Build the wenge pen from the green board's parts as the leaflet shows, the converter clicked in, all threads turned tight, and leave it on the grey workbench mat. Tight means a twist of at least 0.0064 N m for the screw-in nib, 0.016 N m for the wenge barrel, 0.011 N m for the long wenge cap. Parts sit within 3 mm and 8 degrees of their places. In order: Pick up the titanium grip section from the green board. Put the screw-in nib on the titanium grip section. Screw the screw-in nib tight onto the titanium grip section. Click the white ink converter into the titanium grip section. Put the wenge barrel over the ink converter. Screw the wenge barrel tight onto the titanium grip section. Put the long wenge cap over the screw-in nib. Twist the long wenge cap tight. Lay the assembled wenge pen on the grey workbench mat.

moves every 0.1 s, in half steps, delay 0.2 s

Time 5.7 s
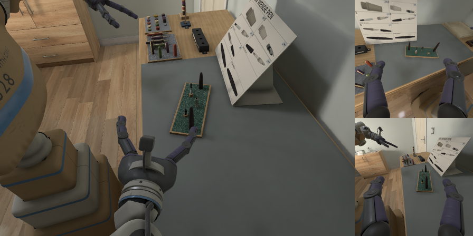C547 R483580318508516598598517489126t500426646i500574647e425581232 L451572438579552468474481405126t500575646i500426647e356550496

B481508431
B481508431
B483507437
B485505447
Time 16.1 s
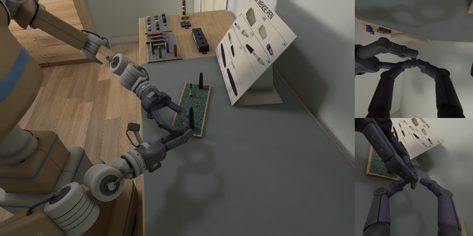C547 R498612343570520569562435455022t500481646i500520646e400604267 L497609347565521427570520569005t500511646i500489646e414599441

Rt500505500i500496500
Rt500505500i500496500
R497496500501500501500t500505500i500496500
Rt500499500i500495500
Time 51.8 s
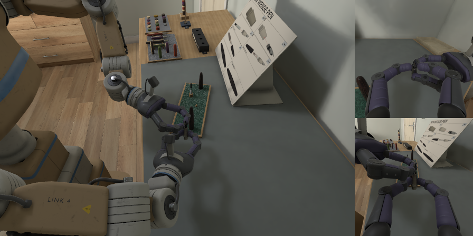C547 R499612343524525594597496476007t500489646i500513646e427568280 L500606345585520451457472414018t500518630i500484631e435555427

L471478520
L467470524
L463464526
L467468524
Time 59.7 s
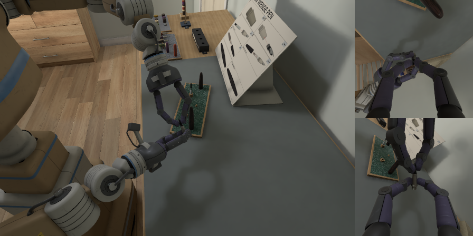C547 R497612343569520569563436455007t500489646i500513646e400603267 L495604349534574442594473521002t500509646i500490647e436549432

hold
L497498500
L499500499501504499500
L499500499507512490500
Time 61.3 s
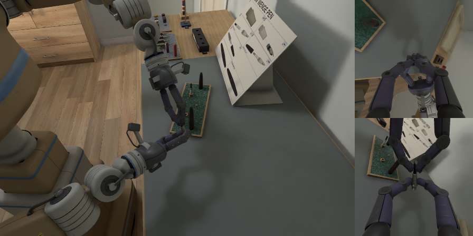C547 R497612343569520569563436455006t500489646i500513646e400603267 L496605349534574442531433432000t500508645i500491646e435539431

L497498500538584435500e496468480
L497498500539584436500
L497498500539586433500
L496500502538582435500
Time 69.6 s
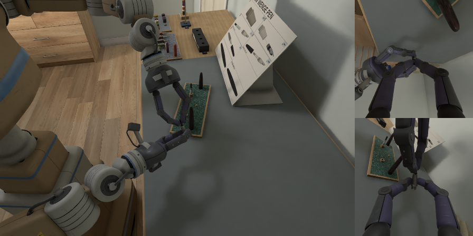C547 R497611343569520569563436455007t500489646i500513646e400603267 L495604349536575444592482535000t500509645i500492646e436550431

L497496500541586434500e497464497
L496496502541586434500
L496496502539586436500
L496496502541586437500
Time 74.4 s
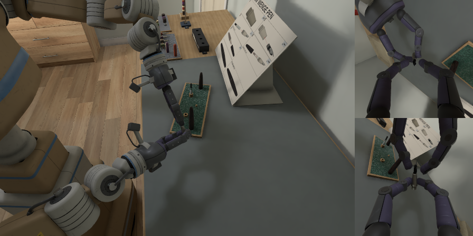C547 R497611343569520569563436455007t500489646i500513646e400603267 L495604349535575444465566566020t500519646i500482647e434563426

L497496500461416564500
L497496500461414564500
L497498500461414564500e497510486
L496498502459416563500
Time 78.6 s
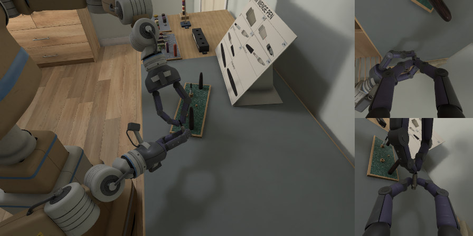C547 R497611343569520570563436455007t500489646i500513646e400603267 L495604349536575444593467516000t500509646i500492646e436547431

L496496502539584436500
L496496502541584434500
L497496503539582436500
L499496501539584436500
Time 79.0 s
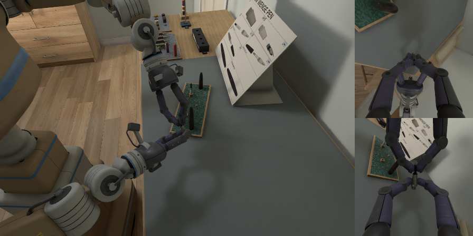C547 R497611343569520570563436455006t500489646i500513646e400603267 L495604349535575444560436452000t500509646i500492646e436541431

L497496500541584437500
L496496502541584437500
Rt500521489i500471484 L496496502541586437500
L496496502539586436500
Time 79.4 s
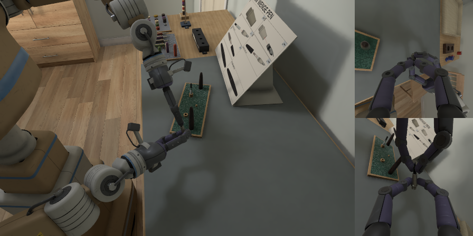C547 R497611343569520570563436455006t500489646i500513646e400603267 L495604349536575444490444418000t500509646i500492646e435535429

L496496502538584437500
L497496503540584439500
L497496503537578442500
L496496502525552461500
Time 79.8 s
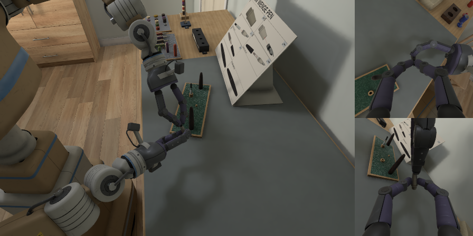C547 R497611343569520570563436456006t500489646i500513646e400603267 L495604349535575444426486435000t500509646i500492646e434529426

hold
hold
hold
Lt500496498i500506497
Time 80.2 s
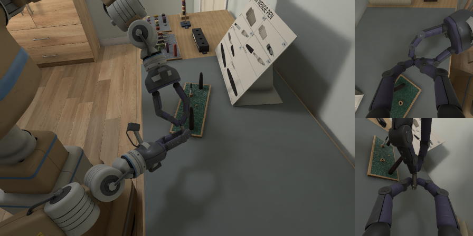C547 R497611343569520570563436456006t500489646i500513646e400603267 L495604349535575444409513460000t500509646i500492646e433527425

Lt500501500i500501500
Lt500502500i500498500
L497496503497494503500t500504500i500496500
L499496501484466523500t500509500i500491499
L497498500470436548500t500508500e505520507
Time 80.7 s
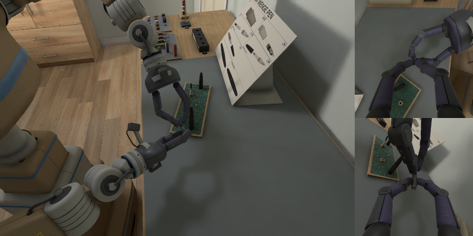C547 R497612343569520569563436455006t500489646i500513646e400603267 L495604349535575444409513460004t500510646i500490647e433527425

L497498500460420561500i500494500
L497498503459416563500
L497498503459416563500
L499496501462416563500
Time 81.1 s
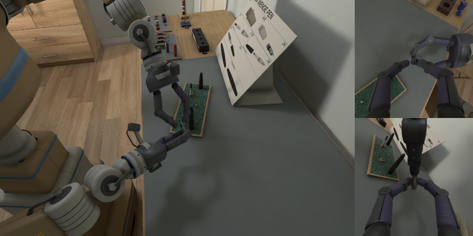C547 R497612343569520569563436455006t500489646i500513646e400603267 L495604349535575444438474426020t500519646i500482646e434531428

L497498500461416564500
L497498500460416561500
L496498502459416563500
L497496500461416564500
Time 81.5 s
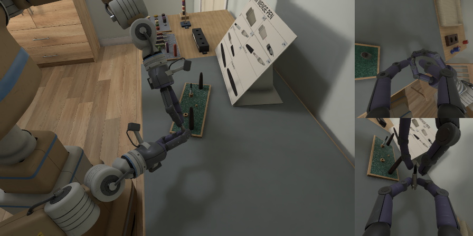C547 R497611343569520569563436455006t500489646i500513646e400603267 L495604349535575444507438422021t500519646i500482646e435538430

L497496500462418563500
L497498500460418561500
L496498502460416561500
L497498503461416564500
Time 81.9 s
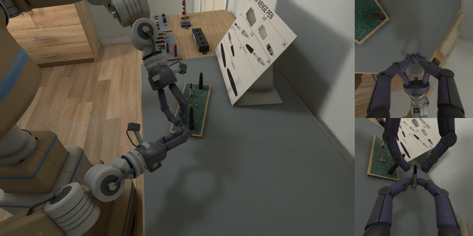C547 R497611343569520569563436455006t500489646i500513646e400603267 L495604349535575444572440465021t500519646i500482646e436544431

L497496500461416564500
L497496500460418561500
L497498500460416561500
L497498500462416563500
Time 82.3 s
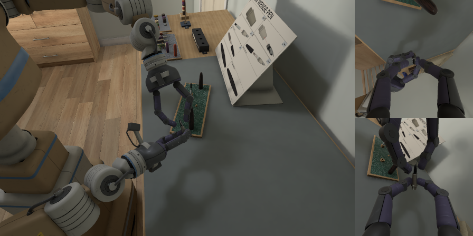C547 R497611343569520569563436455006t500489646i500513646e400603267 L495604349535575444593478529021t500519646i500482646e436551431

L496498499461416564500
L497498500461416564500
L497496500460416561500
L497496500460416561500e498518487
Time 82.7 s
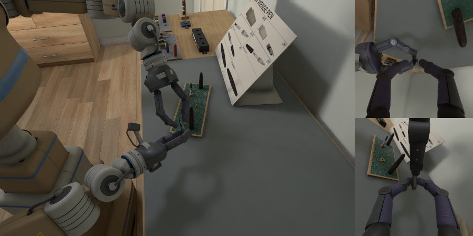C547 R497611343569520569563436455006t500489646i500513646e400603267 L495604349535575444558530576021t500519646i500482646e435556429

L496498502460418561500
L496498502460418561500
L497498500459416563500
L497498500461416564500
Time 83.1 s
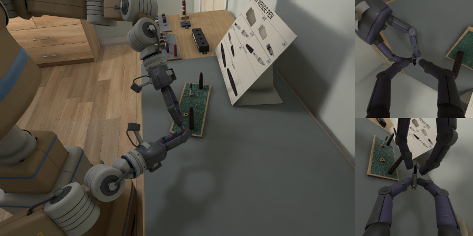C547 R497611343569520569563436455006t500489646i500513646e400603267 L495604349536575444488563576021t500519646i500482646e434561427

L497496500461416564500
L496496502463422558500
L496498502476450535500
L497496503491480513500
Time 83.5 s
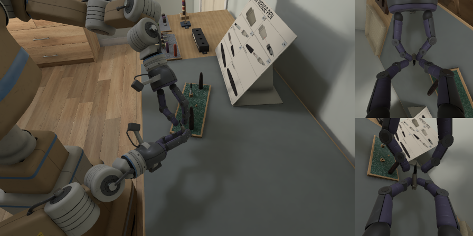C547 R497612343569520569563436455006t500489646i500513646e400603267 L495604349535575444425558531021t500519646i500482646e433565424

L497496500
L497496500500500500500
hold
Lt500496500i500505500
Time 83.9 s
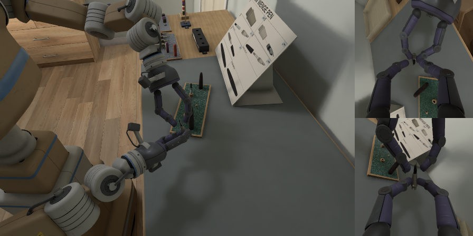C547 R497611343569520569563436455006t500489646i500513646e400603267 L495604349536575444415551514021t500519646i500482646e433566424

L497500500500496500500
L499504499501492501500t500496500i500505500
Lt500496500i500505500
L497498500500498500500t500496500i500505500
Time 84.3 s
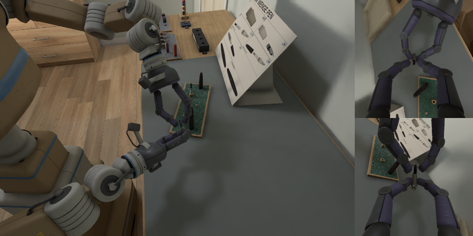C547 R497611343569520569563436455006t500489646i500513646e400603267 L495605349537575445415550512013t500515646i500486647e433567423

Lt500496500i500505500
Lt500496500i500505500
Lt500496501i500501500
Lt500499500i500503499
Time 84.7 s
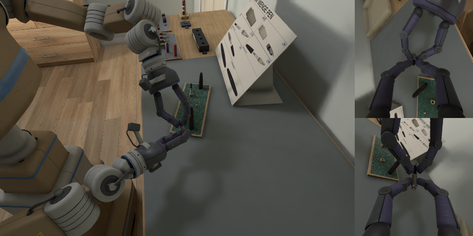C547 R497612343569520569563436455006t500489646i500513646e400603267 L495605348537575446414550511004t500511646i500490647e433567423

Lt500497498i500508496
L497498500503506494500t500494496i500513494
L497498500517534475500t500492496i500514494
L496498502532566453500
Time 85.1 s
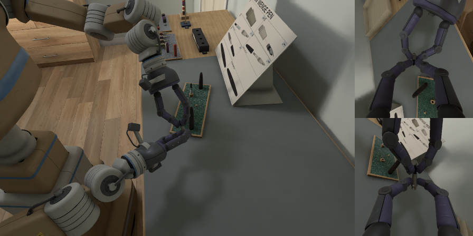C547 R497612343569520569563436455006t500489646i500513646e400603267 L495605348537575445415551513002t500510646i500491646e433567423

L496496502540582442500
L496496502541584440500
L496496502542586439500
L497498503542586439500
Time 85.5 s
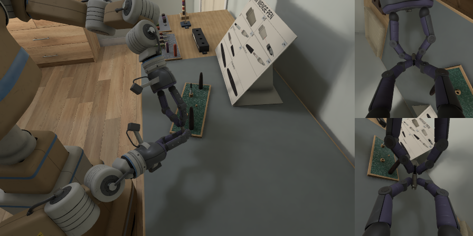C547 R497612343569520569563436455006t500489646i500513646e400603267 L495605348537575445458566562001t500509645i500492646e434563425

L497498503541582440500
L496496502541586437500
L496496502541586437500e506466508
L497496500541584440500
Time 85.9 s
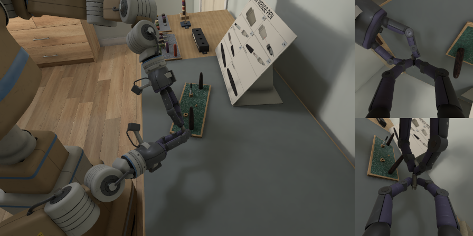C547 R497611343569520570563436455006t500489646i500513646e400603267 L495605348537575445531545584001t500509645i500492646e435558428

L497496503542584439500
L497496503541584440500
L497498503541584440500
L497498500540584439500
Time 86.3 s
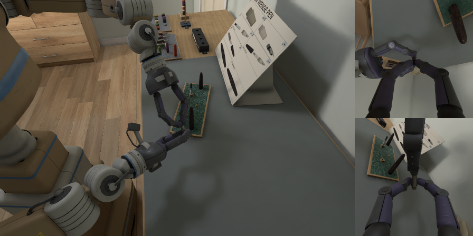C547 R497611343569520570563436455006t500489646i500513646e400603267 L495605348537575446585497553001t500509645i500492646e436551430

L497496500541584437500
L496496502542584439500
L496496502541584440500
L497496500541584440500
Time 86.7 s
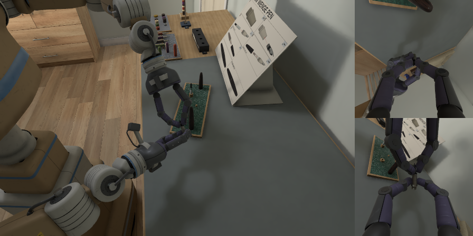C547 R497611343569520569563436455006t500489646i500513646e400603267 L495605348537575446586450490001t500509645i500492646e436545430

L497496500541584437500
L497496500540582439500
L497496503533568449500
L497496503525550463500t500494497i500510496
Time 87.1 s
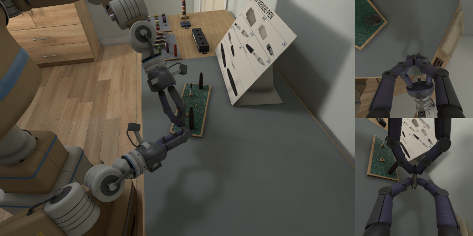C547 R497611343569520569563436455006t500489646i500513646e400603267 L495605348537575446536434434001t500509645i500492646e435539429

L497496500513526482500t500496499i500506498
L497496500504510493500
Lt500495498i500508497
L497496503500500500500i500509496
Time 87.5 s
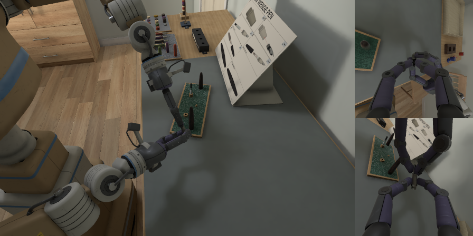C547 R498611343569520569563436455006t500489646i500512645e400603267 L495605348537575446508439421002t500510646i500491647e435537429

Lt500496498i500507497
Lt500497498i500506497
Lt500498499i500504498
Lt500499500i500502500
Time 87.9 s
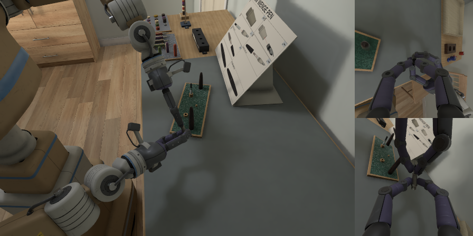C547 R497611343569520569563436455006t500489646i500512645e400603267 L495605349537575446508439421003t500510646i500491647e435536429

Lt500501500i500499500
L497498500t500503500i500497500
Ri500472485 L497496500499498501500t500505500i500495500
L493490507493488507500t500511500i500487499
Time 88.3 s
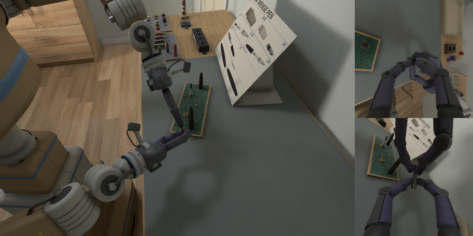C547 R497612343569520569563436455006t500489646i500512645e400603267 L495605348537575446508439421006t500511646i500489647e435536429

L489480515487476518500t500509500i500489499
L481466526479456532500i500493499
L476458535471438544500i500498500e493490543
L481464550468430547500
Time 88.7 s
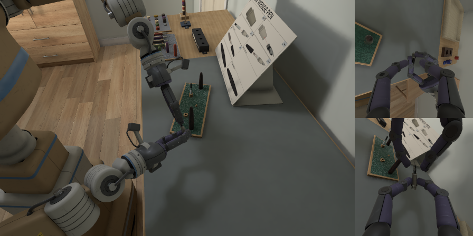C547 R497612343569520569563436455006t500489646i500512645e400603267 L494602351537575445529435430027t500522646i500478646e435536433

R499496501494500495500 L490480564472432545500
R499498501469492469500 L501498579475430542500
R500496500442484442500 L509510592476428538500
R499496499427478426500 L512516600475424537500
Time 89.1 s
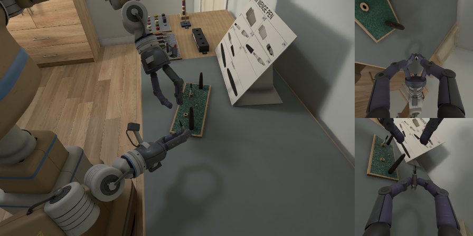C547 R497612343569520569558428462006t500489646i500512645e400602266 L492597364540576449575441470028t500522646i500478647e433536445

R497496500424478423500 L512516603473424535500
R497498500423478424500 L510518599475424534500
R497496500423478424500 L512518600473422532500
R497496497424478426500 L513516598472422528500
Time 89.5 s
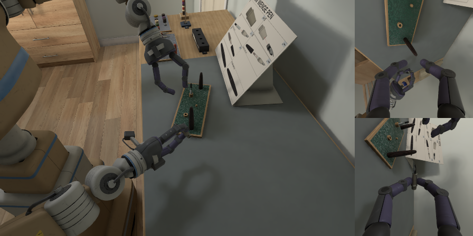C547 R498611343569520569512402516006t500489646i500512645e403598261 L495601385546578458589462525028t500522646i500478647e429542457

R497498500426478424500e522468482 L512516597471424525500e476516541
R499498499423478421500 L509514592471428523500e478512536
R499496499423478421500 L508512580474438520500
R496496499424478426500 L505508556481454512500
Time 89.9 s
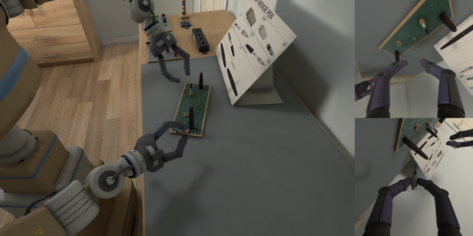C547 R498612343569520569458433561006t500489646i500512645e407591257 L498605405551580467566488574028t500522646i500478647e424545466

R496498499423478424500 L503506535488470508500
R499498499423478424500 L499500516494486503500
R499496499426478424500
R497496500424478423500
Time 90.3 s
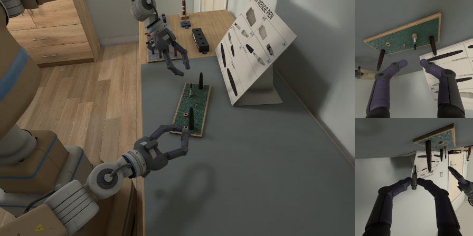C547 R498612343569520569429502571006t500489646i500512645e410586254 L499607414553580471547501588028t500522646i500478647e421547470

R496498499429480430500
R499496499454488455500
R499496499 L499496499
hold
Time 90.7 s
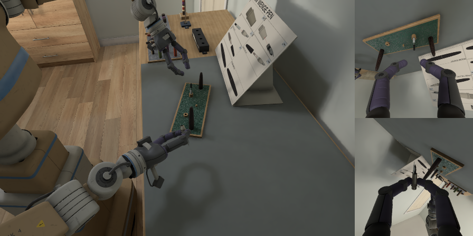C547 R498611343569520569437563546006t500489646i500512645e413581254 L499607414553580472547500588028t500522646i500478647e421547470

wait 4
L497496497
hold
hold
hold
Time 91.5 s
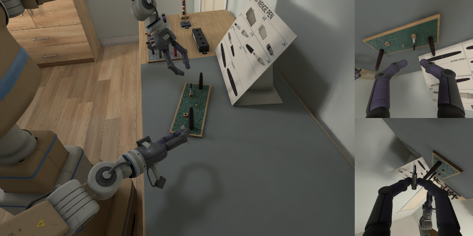C547 R498611343570520569437564545006t500489646i500512645e413581254 L499607414553580472547500588028t500522646i500478647e421547470

L501510499t500497499i500504499
L506526497t500488496i500518494
L511552494t500496499i500506498
L517570491501498499500t500487495i500519492
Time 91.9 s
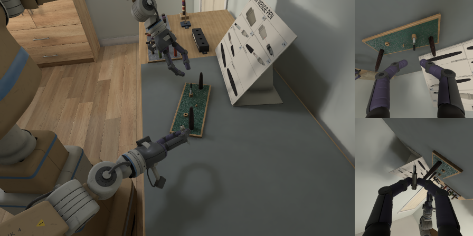C547 R498611343570520569437564545006t500489646i500512645e413581254 L500610414553580472547500588019t500518645i500483645e422548469

L515570489t500500501i500501501
L512560492t500492498i500512496
L507544495t500508504i500488506
L504530496
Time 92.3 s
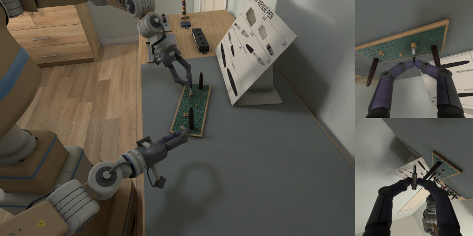C547 R498612343570520569437564545006t500489646i500512645e413581254 L504624412553580472547500589000t500511643i500494642e424556465

L503514497t500509503i500486505
L499504499t500503501i500494501
Li500498500
hold
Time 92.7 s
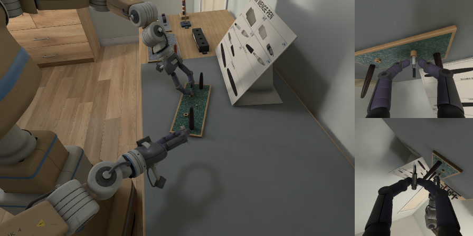C547 R498612343570520569437564545006t500489646i500512645e413581254 L505628412553580472546500589020t500518646i500482647e424558463

hold
hold
hold
hold
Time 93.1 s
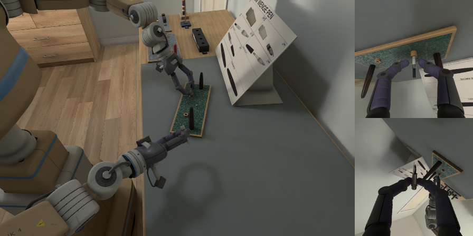C547 R498611343570520569437564545006t500489646i500512645e413581254 L505628412553580472546500589020t500518646i500482647e424558464

hold
Rt500522488i500473486
hold
hold
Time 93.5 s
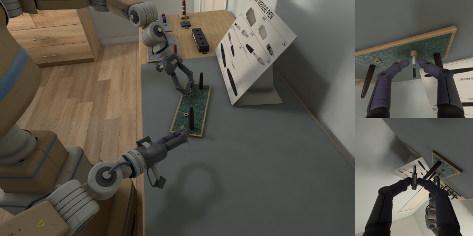C547 R498611343570520569437564545006t500489646i500512645e413581254 L505628412553580472546500589020t500518646i500482647e424558464

hold
hold
hold
hold
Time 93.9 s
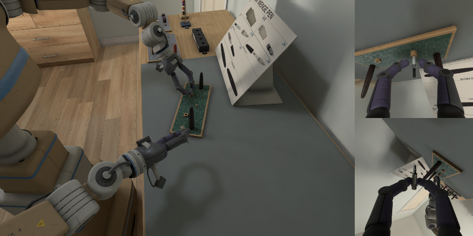C547 R498611343570520569437564545006t500489646i500512645e413581254 L505628412553580472546500589020t500518646i500482647e424558464

hold
L500496500499500501500t500495500i500505500
hold
Lt500495500i500505500
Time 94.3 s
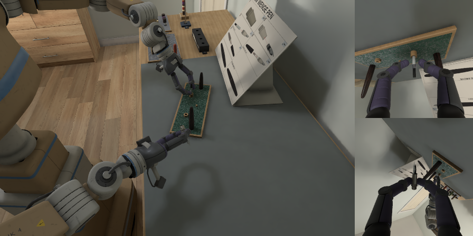C547 R498611343570520569437564545006t500489646i500512645e413581254 L505628412553580472546500589018t500517646i500483647e424558463

Lt500495500i500505500
Lt500495500i500505500
Lt500495500i500505500
Lt500499499i500502499
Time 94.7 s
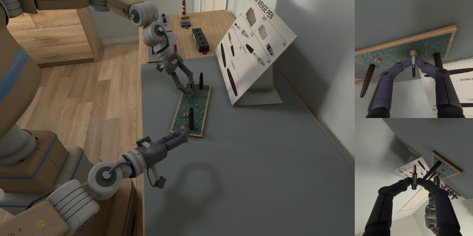C547 R498611343570520569437564545006t500489646i500512645e413581254 L505628412553580472546501589006t500511646i500488647e424558463

Lt500489494i500518491
Lt500479487i500532480
Lt500472483i500539472
L497496500501502499500i500538473
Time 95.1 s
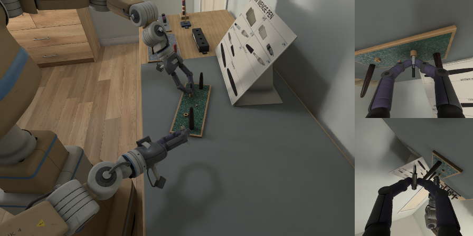C547 R498611343570520569437564545006t500489646i500512645e413581254 L505628412553580472546501589002t500509645i500491646e424558463

L497494500t500474484
L497488500
L497478500
L499460499
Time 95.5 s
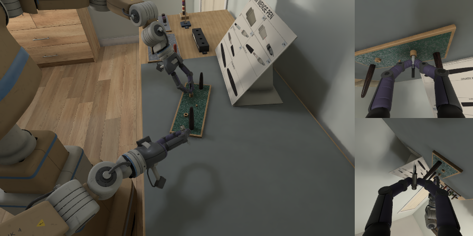C547 R498611343570520569437564545006t500489646i500512645e413581254 L505628412553580472547500588000t500508645i500491646e424558464

L496446496
L492442482496506496500
L487446467490514493500
L482456451485520489500e494490513
